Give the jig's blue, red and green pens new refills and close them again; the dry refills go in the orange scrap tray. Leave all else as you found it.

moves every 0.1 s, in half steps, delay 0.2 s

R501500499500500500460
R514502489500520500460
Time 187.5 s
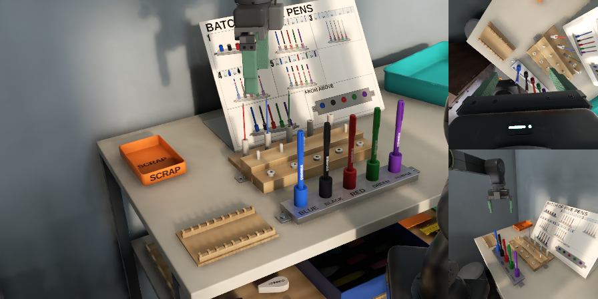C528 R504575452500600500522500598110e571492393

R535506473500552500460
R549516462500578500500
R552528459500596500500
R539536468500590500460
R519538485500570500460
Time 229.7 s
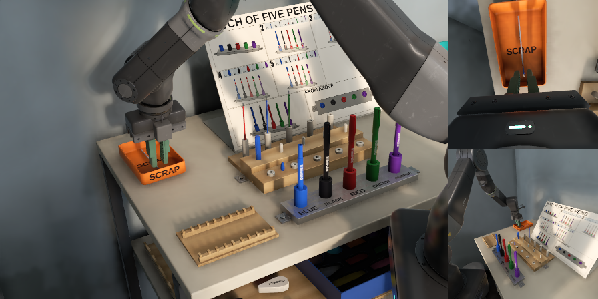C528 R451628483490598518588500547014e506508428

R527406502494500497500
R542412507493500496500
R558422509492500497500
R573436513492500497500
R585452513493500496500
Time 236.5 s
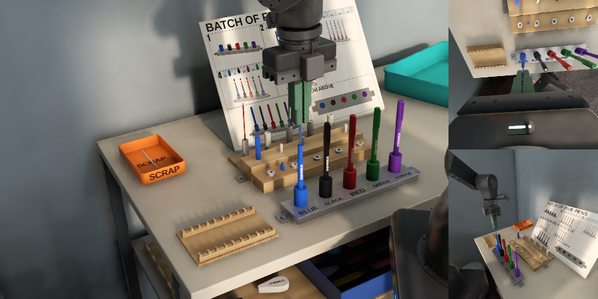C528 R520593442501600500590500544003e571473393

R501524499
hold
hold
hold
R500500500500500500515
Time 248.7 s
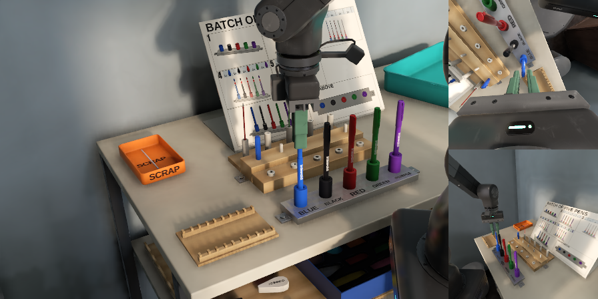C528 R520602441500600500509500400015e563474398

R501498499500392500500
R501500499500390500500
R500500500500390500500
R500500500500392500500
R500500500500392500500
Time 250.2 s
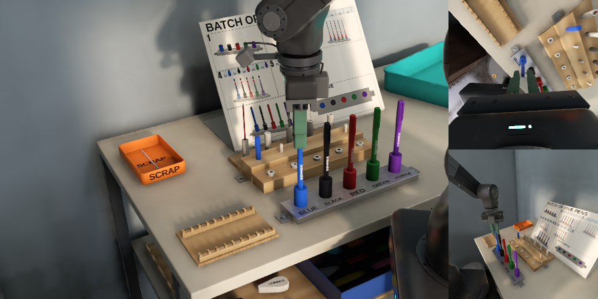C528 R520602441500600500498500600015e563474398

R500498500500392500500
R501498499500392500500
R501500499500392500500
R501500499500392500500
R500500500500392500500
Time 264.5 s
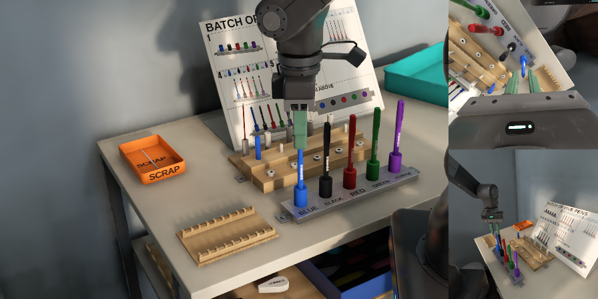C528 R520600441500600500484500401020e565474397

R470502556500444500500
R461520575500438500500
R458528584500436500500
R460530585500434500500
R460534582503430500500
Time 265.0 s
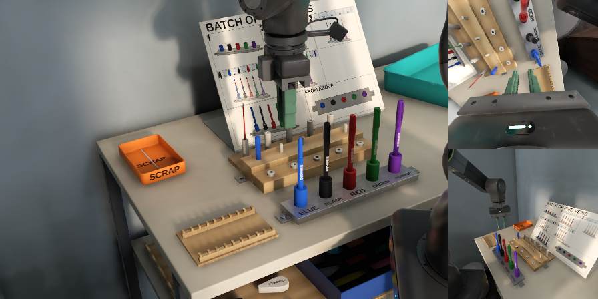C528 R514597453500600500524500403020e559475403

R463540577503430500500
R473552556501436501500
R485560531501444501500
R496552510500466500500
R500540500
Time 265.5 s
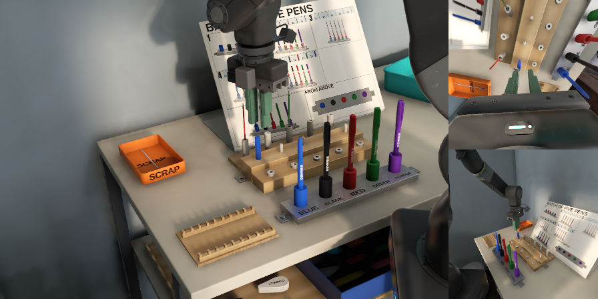C528 R504608474500600500577500437020e541483421

R501530499
R502524496
R502512496
R501502499501500501500
hold
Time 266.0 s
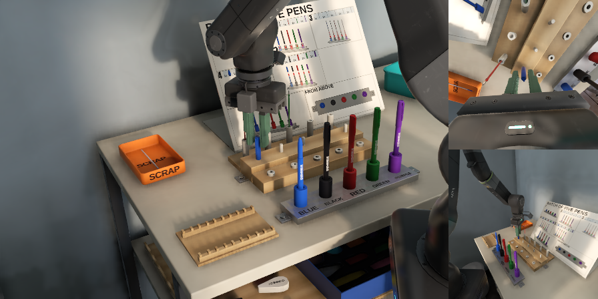C528 R503619476500600499586499449020e534489427

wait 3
R500498497
hold
hold
R503498497
hold
R501498499
R501498499500500500480
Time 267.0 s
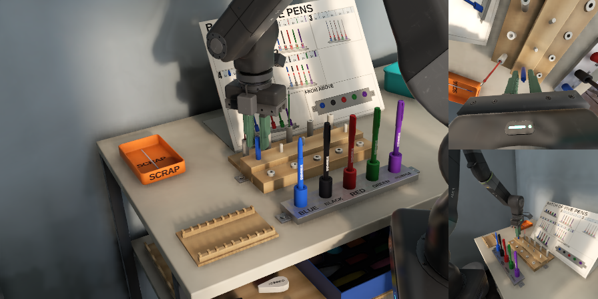C528 R503620476500600500586500449020e534489427

hold
R500498497
hold
hold
hold
R501488499
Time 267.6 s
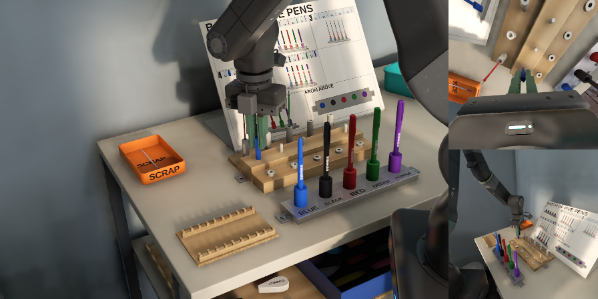C528 R503620475500600500586500449010e535488427

R501466499
R503444494500490500500
R506426489500470500500
R513418476500454500500
R521420458500448500500
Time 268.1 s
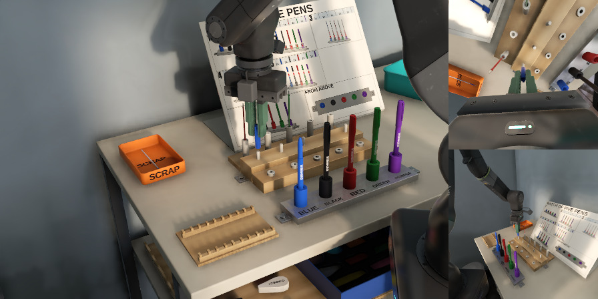C528 R504611475500600500589500454010e538486424

R528432443500446500500
R534446429501448499500
R539458422499452499500
R540464418499454499500
R539468422500456500500
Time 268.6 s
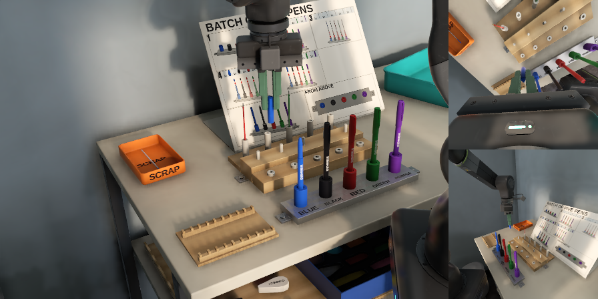C528 R511592461500600501600500502010e555476407

R536472427499458499500
R528484443499466499500
R516500465499474499500
R508508482499482499500
hold
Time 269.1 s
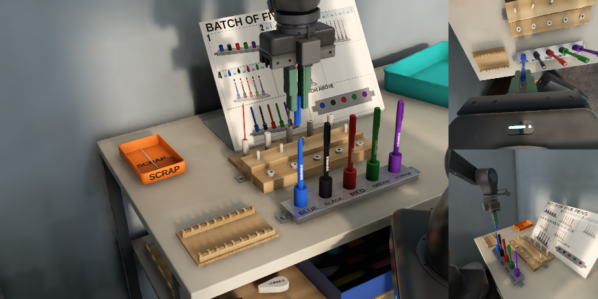C528 R520586442500600501592500539010e574473392

hold
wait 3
R500502500
hold
hold
R500500500
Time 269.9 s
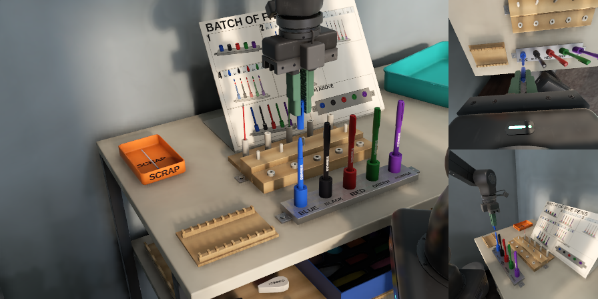C528 R520587441501600500590499544010e575473391

hold
R500502500
R500510500
R500522500
R500536500
R500544500
R499546499
R499540499
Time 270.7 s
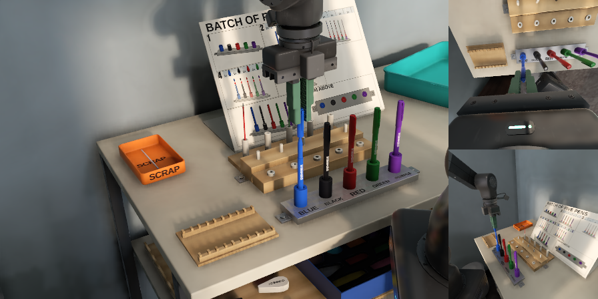C528 R520592441501600500590499544010e571473393

R500528500
R501516499
R501508499
hold
R500508500
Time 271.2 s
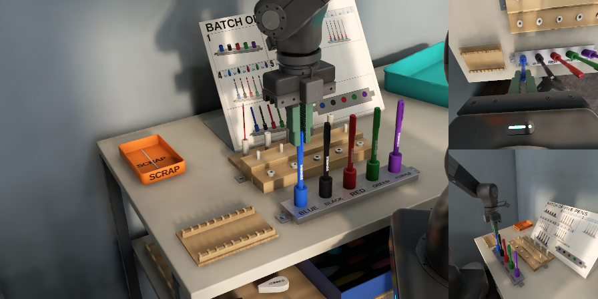C528 R520601441501600500590499544010e564474397

R500506500
R500502500
R500498500
R500496500
hold
R500496500501500501500
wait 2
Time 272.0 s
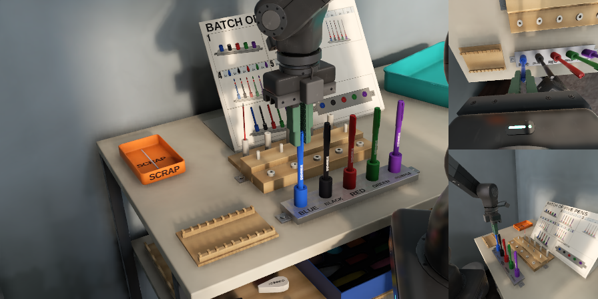C528 R520601441501600500590500544010e564474397

R500496500500500500512
hold
hold
hold
R501496499
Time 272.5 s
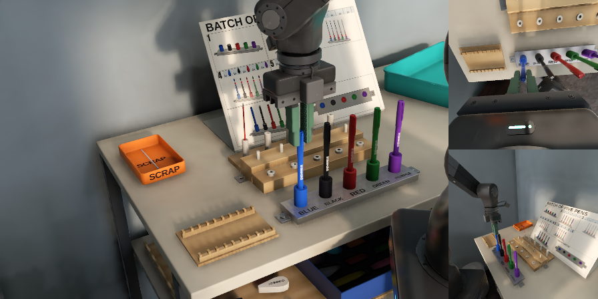C528 R520601441500600500590500544022e564474397

R501476499
R503454500
R517452506
R532464514
R553482527
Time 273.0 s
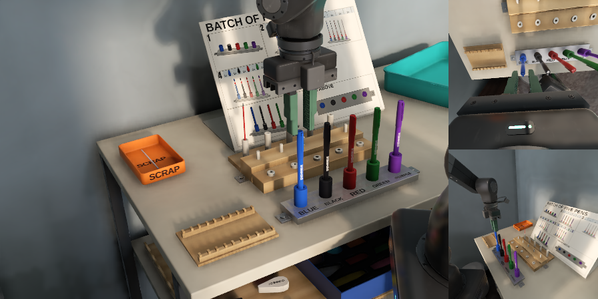C528 R521594441500600500590500544022e569473395

R571496534500500500500
R578500539
R575502536
R559514527
R538526517
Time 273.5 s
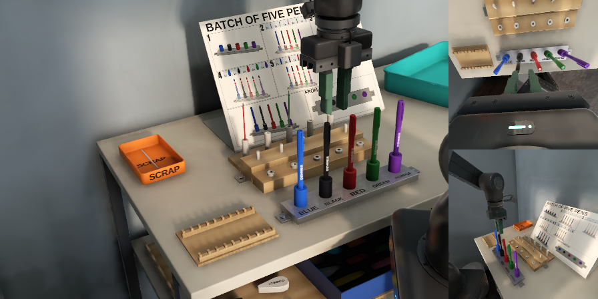C528 R538590450499600500590501544022e576473391

R517534509
R506536503
R501532499
R500526497
R499514499
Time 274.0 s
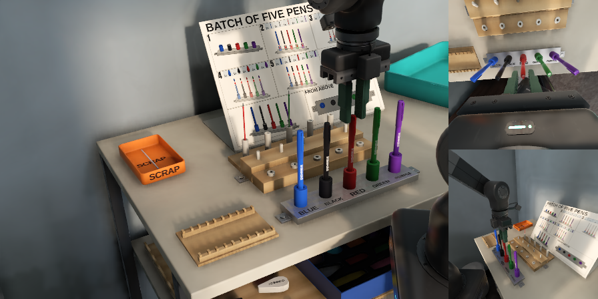C528 R545598453500600500590500544022e573473395

R500504500
hold
hold
R499498499500500500478
hold
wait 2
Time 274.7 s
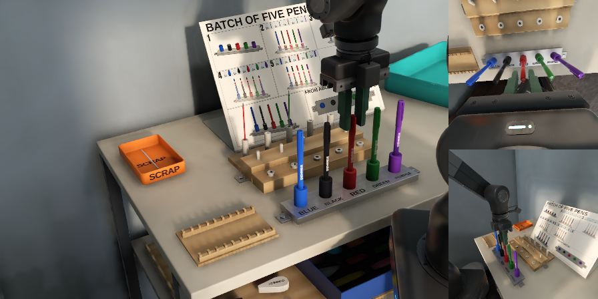C528 R545601453500600500590500544022e571473398

hold
hold
R501498499
R500488500
R500470500
R501448499
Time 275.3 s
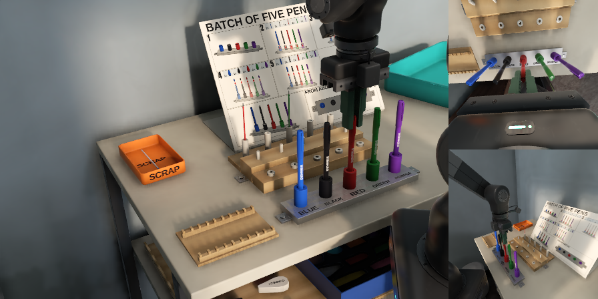C528 R545601453500600500590500544010e571473397

R500438500500502500500
R493456513500516500500
R485486528500532500500
R475514549500544500500
R466530566500552500500
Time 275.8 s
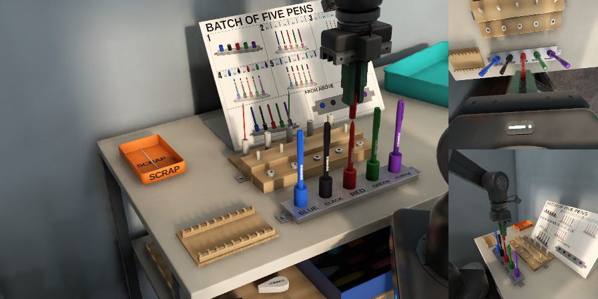C528 R545589454500600500592500539010e577473390

R461538575500558500500
R463538577500560500500
R461538575501560501500
R463540574503560500500
R469546563503560500500
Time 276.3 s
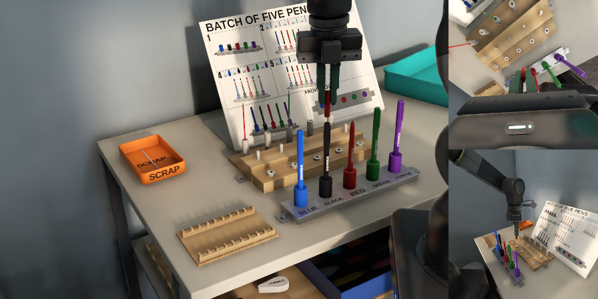C528 R536596472500600499600500490010e562475410

R476552547501556501500
R487548527501544501500
R496536510500530500500
R500518500500514500500
hold
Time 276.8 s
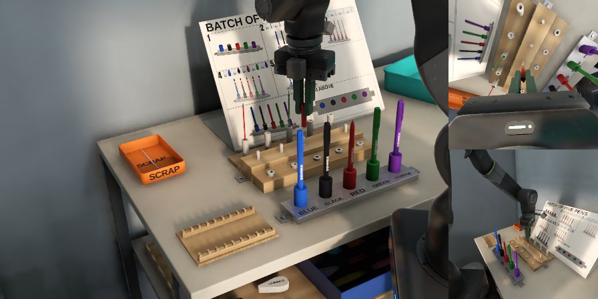C528 R528610488500600500581500441010e550483428

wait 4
R500498497
hold
R502498496
hold
R500498497
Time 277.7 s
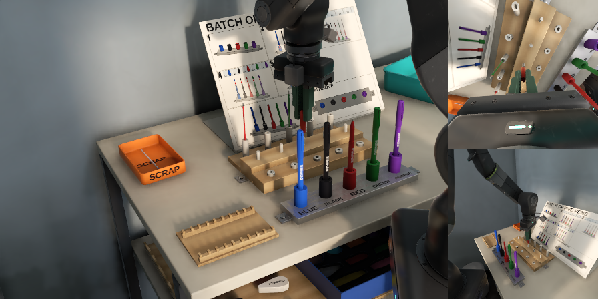C528 R528612488500600500577500436010e549484430

hold
R501504499
R501514499
R501522499
R500524500
R499522499
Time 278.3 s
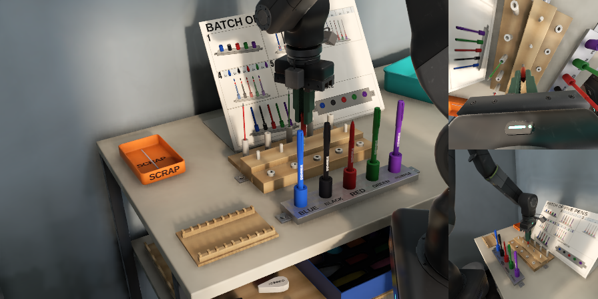C528 R528614488500600499577500436010e548485431

R500522497
R500516497
hold
hold
R501500499500500500510
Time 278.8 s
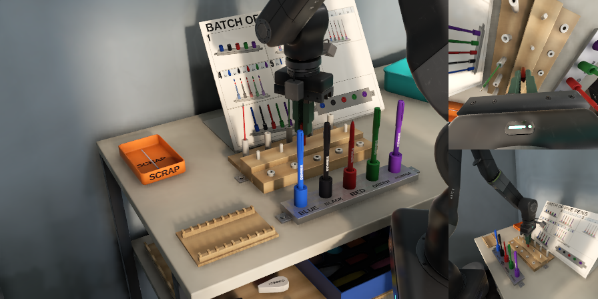C528 R528620488500600500577500436010e546487435

hold
hold
hold
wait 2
R500494497
R500472497
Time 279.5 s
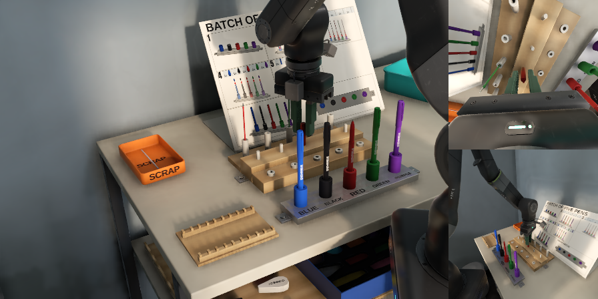C528 R528620488500600500577500436020e546488435

R502446496501506501500
R507430485501536501500
R516426468500566500500
R527438444499578499500
R537456423499580499500
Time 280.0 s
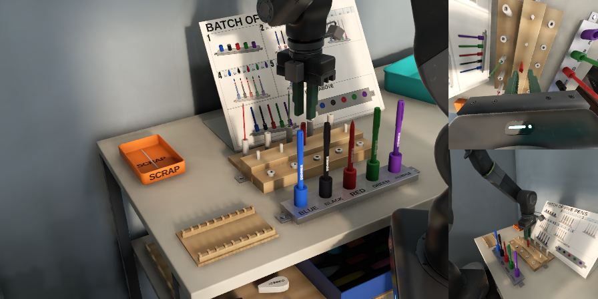C528 R529608486499600500564501423020e551483428

R542466413500578500500
R542470413500576500500
R540472415500576500500
R537476420499572499500
R528494440499564499500
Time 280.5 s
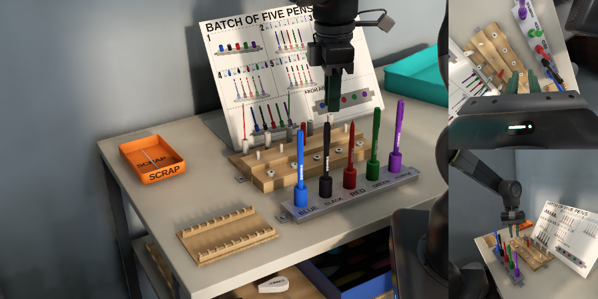C528 R540597465500600501494501400020e565474406

R518514461500554500500
R508532482500532500500
R503540494
R500528500
hold
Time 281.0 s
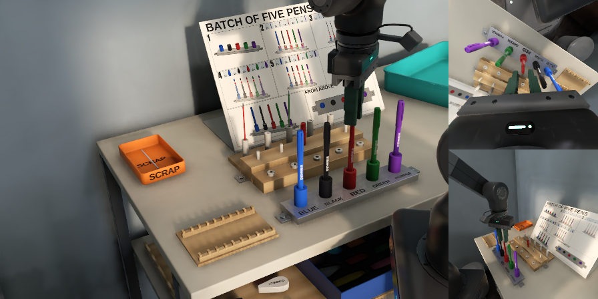C528 R545599453500600501450501413020e573473395

R500498497500500500500
hold
R500500500500500500487
hold
hold
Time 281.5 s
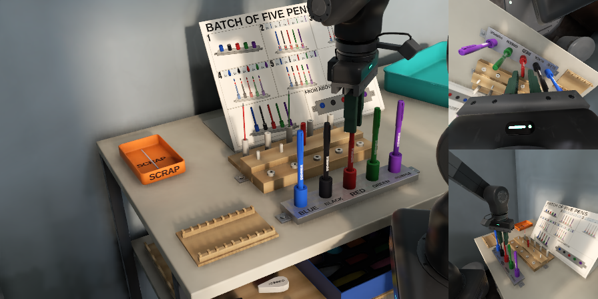C528 R545602453500600500450500413020e571473398

hold
hold
hold
R500500500500494500497
R500500500500466500500
R499500499500436500500
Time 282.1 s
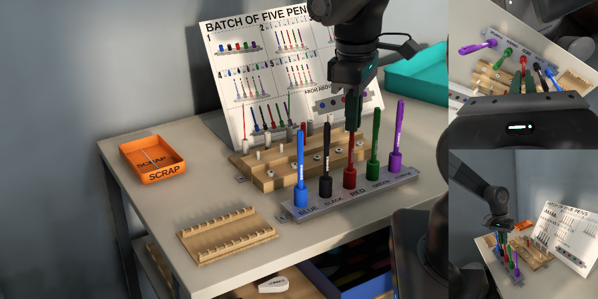C528 R545602453500600500451500413008e570473398

R499500499500412500500
R499500499500398500500
R500498500500392500500
R500498500500392500500
R500498500500392500500
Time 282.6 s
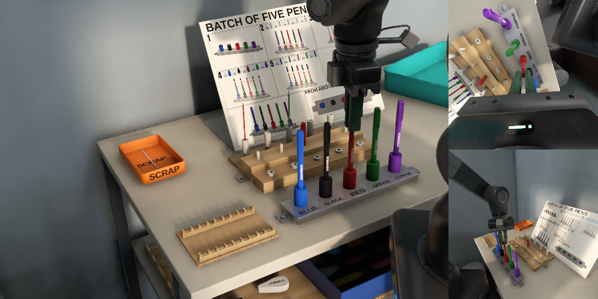C528 R545602453500600500522500403008e570473398

R500498497500392500500
R500498497500392500500
R500498500500392500500
R500498500500392500500
R499498499500392500500
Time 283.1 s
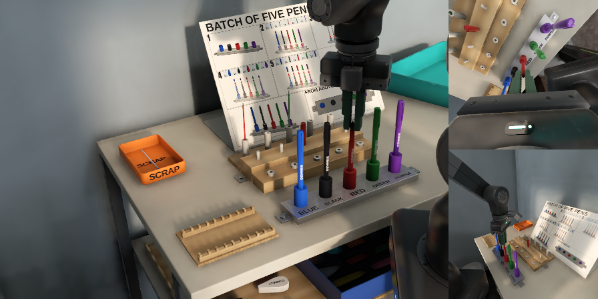C528 R545602453500600500595500469008e570473398

R500498497500390500500
R501498499500390500500
R500498500500392500500
R500498500501392499500
R500498500501392499500
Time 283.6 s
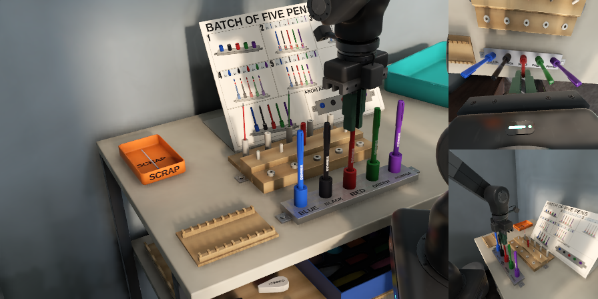C528 R545602453499600500574500567008e570473398

R500498497500392500500
R499498499500392500500
R500498500500392500500
R500498500500392500500
R500498500500392500500
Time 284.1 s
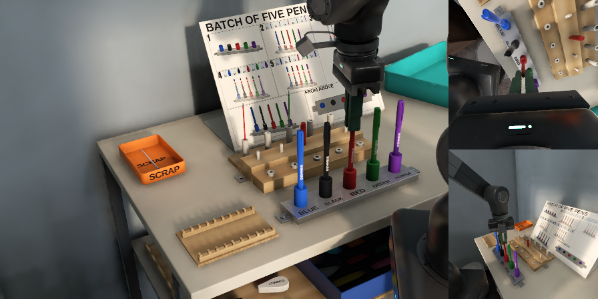C528 R545602453500600500480500598008e570473398

R500498500501390499500
R500498500501390499500
R500498497500392500500
R500498497500394500500
R500498500500404500500
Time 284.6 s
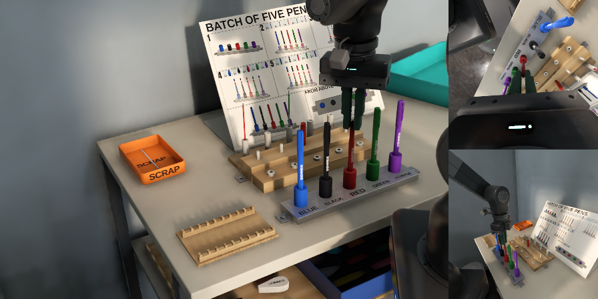C528 R545601453500600500405500532008e570473398

R500498500500422500500
R500498500500454500500
hold
hold
hold
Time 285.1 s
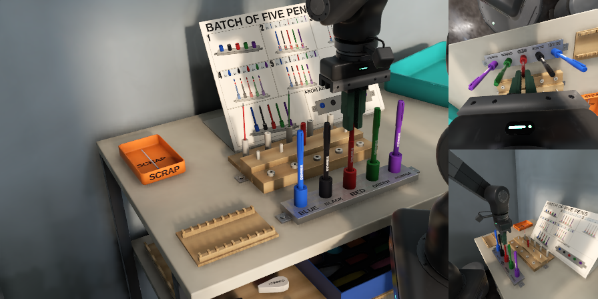C528 R545601453500600500406500465008e570473398

hold
hold
hold
R500498500
hold
hold
R500498500500500500508
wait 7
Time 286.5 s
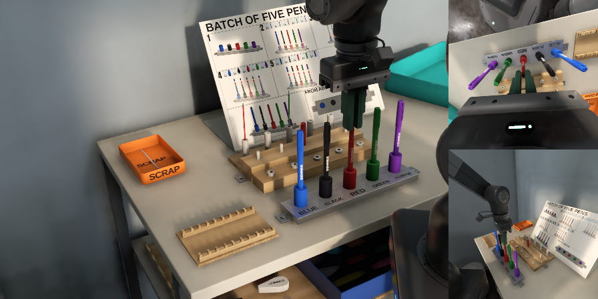C528 R545601453500600500406500466008e570473398

R499500499500518500500
R499500499500550500500
R501500499500578500500
R501500499500596500500
R499500499500606500500
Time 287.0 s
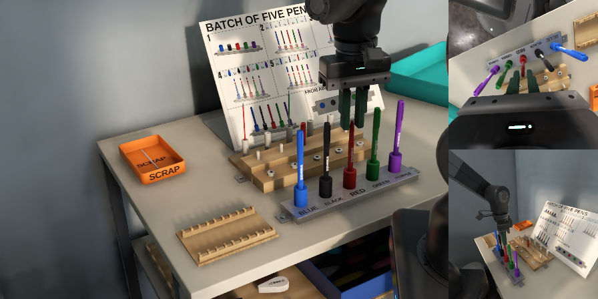C528 R545601453500600500400500491016e570473398

R499500499500608500500
R500500500500608500500
R501498499500608500500
R499498499501608499500
R499500499501608499500
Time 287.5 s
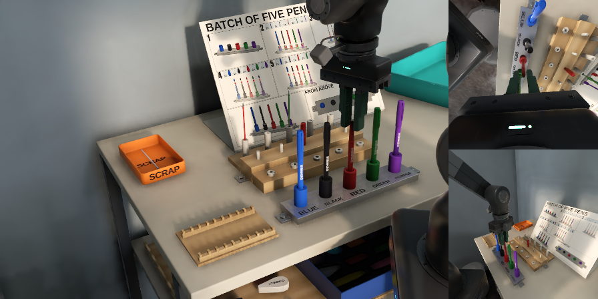C528 R545601453500600500439500579016e570473398

R500500500500608500500
R500500500499610501500
R500500500500610500500
R501500499500608500500
R500500497500608500500
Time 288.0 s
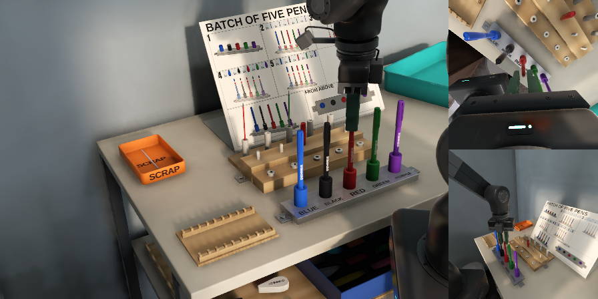C528 R545601453500600500538500592016e570473398

R499498499500608500500
R499498499500608500500
R500500500500608500500
R500500500500608500500
R500500500500608500500
